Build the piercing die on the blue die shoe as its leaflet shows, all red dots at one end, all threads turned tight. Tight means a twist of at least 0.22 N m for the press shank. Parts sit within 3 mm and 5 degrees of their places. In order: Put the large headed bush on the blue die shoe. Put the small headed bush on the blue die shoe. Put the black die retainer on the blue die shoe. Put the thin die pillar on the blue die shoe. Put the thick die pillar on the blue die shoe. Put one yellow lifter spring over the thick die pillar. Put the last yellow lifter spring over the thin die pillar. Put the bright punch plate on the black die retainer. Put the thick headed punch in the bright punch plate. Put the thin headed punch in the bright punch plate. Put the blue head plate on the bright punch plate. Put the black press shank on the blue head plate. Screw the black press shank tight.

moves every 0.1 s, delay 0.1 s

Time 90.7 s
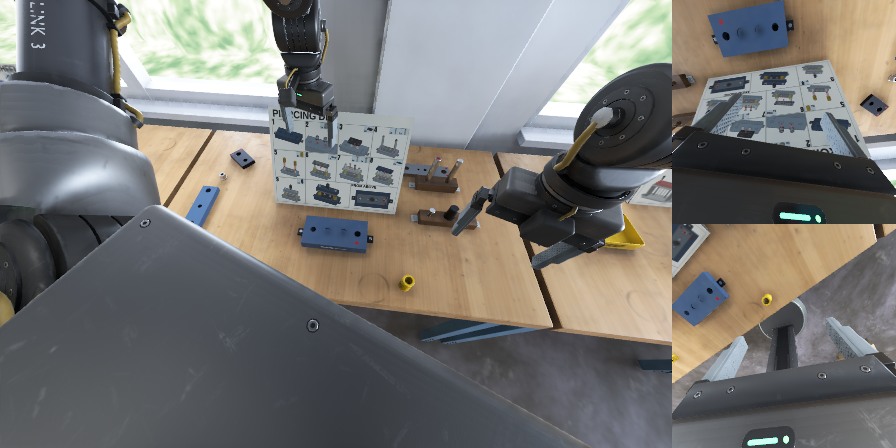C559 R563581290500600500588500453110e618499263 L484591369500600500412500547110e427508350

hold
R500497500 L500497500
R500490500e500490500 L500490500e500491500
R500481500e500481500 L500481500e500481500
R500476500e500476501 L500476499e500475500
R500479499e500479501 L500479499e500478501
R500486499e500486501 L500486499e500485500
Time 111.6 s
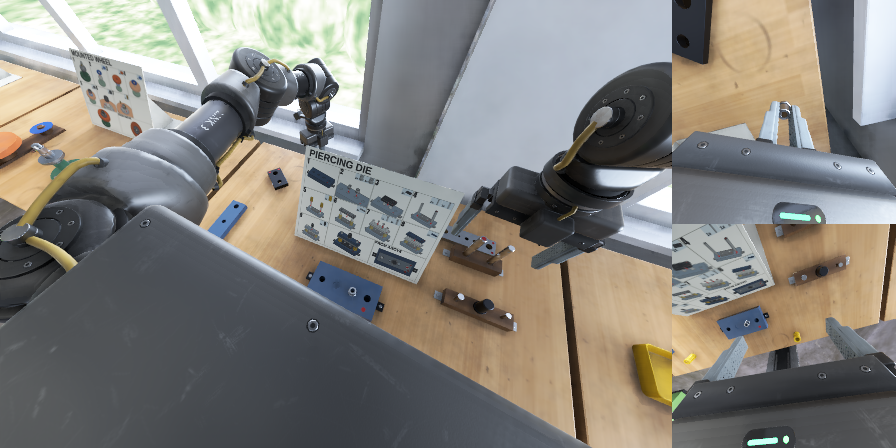C559 R563581290500600500588500453110e618499263 L483644415500600500580499560015e459554361

L500436498
L499437496
L497439492
L491446481e469454495
L484457469e454456493
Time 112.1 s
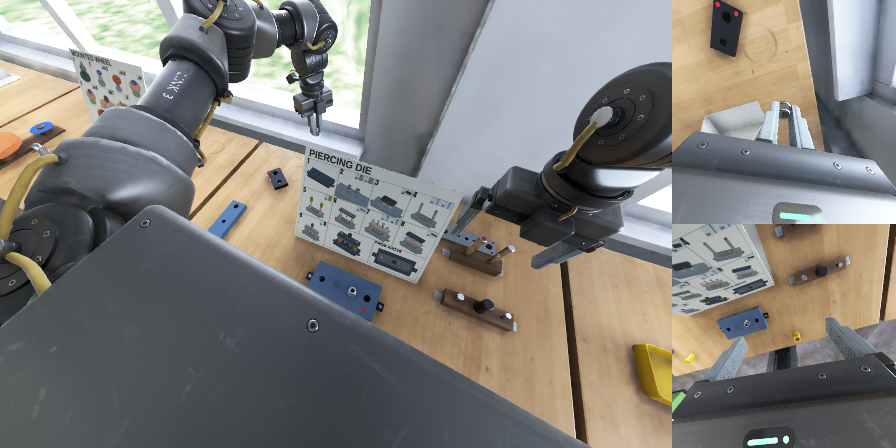C559 R563581290500600500588500453110e617499263 L482615412500600500580500560015e450533360

L477475456e439468491
L474492448e439480490
L473508445e443493490
L473516445e448502490
L474520445e452509490
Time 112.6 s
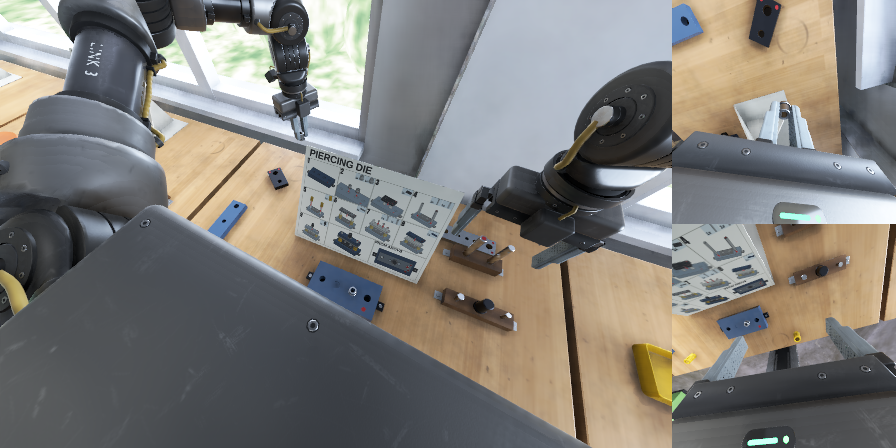C559 R563581290500600500588500453110e618499263 L471611389500600501580500560015e423524356

L474520445e456511489
L475520445e462512489
L476520444e466513489
L481521443
L488522442
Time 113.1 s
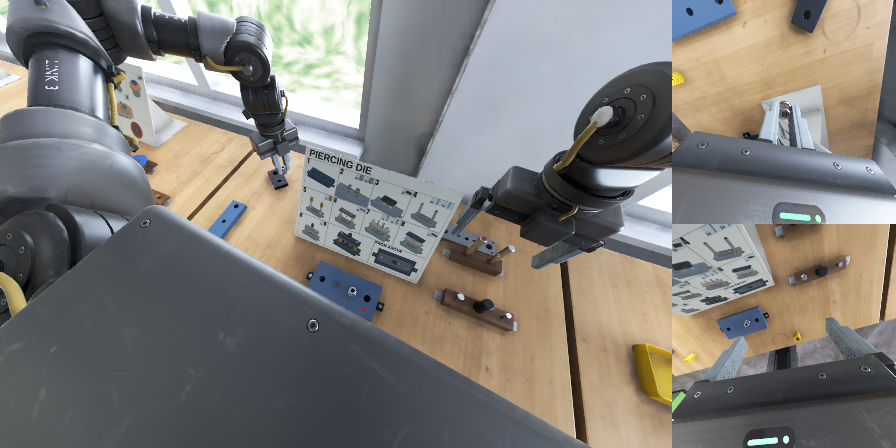C559 R563581290500600500588500453110e618499263 L460621363500600501580499560015e405530350

L500522443
L510522443
L521521446e537507517
L529521448
L535520452
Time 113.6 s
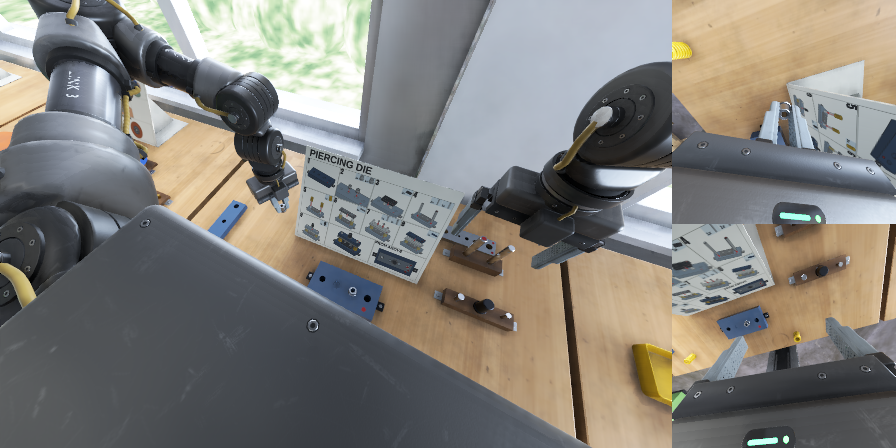C559 R563581290500600500588500453110e618499263 L465631337500600500580500560015e415535355

L539519454e581509519
L539518456e601485510
L536516460e613470496
L534515462e607482486
L536517460500500500500e589513485
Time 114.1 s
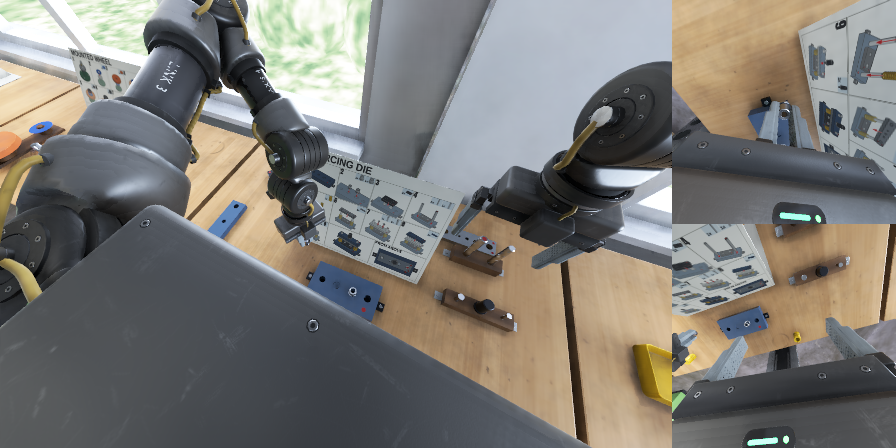C559 R563581290500600500588500453110e617499263 L482640317500600500580500560015e461530358

L537519458e575535484
L536521460e568536480
L531523465
L526526471e543537481
L517525480e519541490
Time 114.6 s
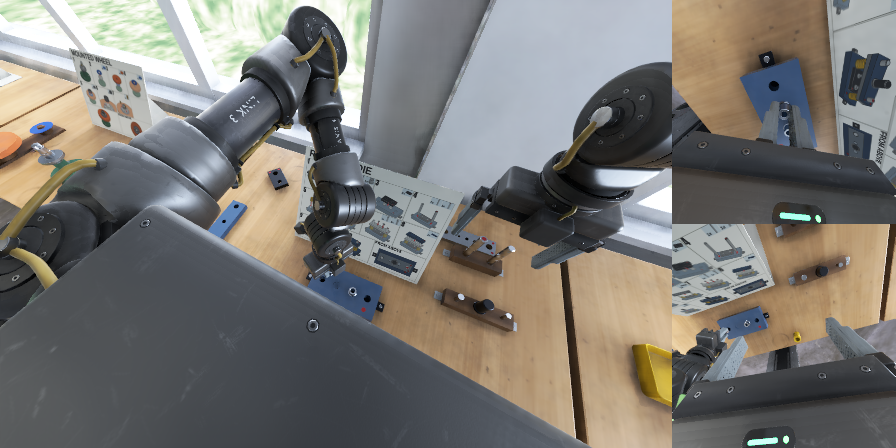C559 R563581290500600500588500453110e618499263 L498650300500600500580500560015e492546350

L508522490e506532497
L502515498e500519499
L499510501
L500505501
hold
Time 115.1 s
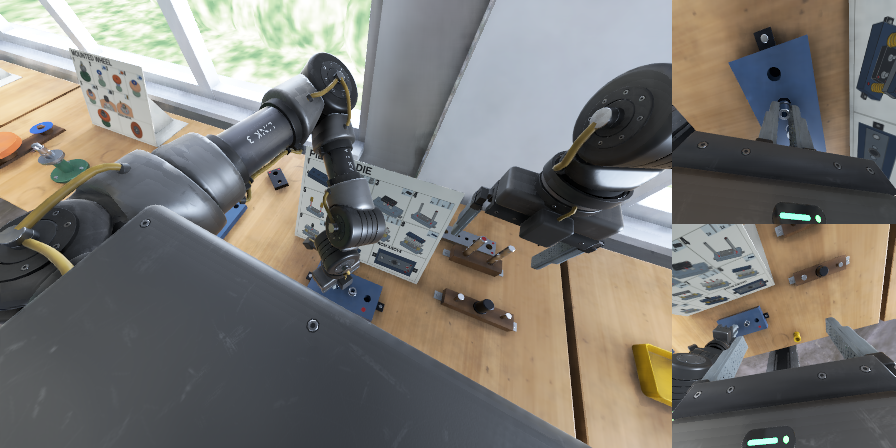C559 R563581289500600500588500453110e618499262 L501657297500600500580500560015e493556349

hold
hold
hold
L499501500e498504501
L498502500e495508502
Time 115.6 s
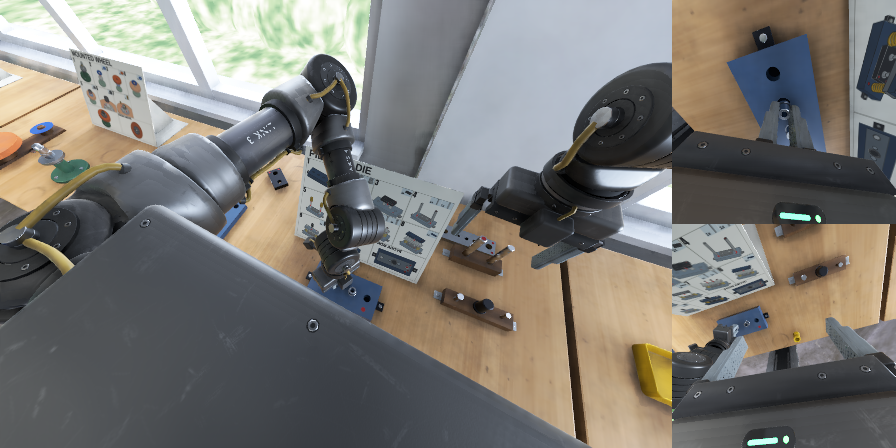C559 R563581290500600500588500453110e618499263 L501658297500600500580500560015e493556349

L499505499e493514503
L499507500e491517502
L500508500
L499506500
L499504500
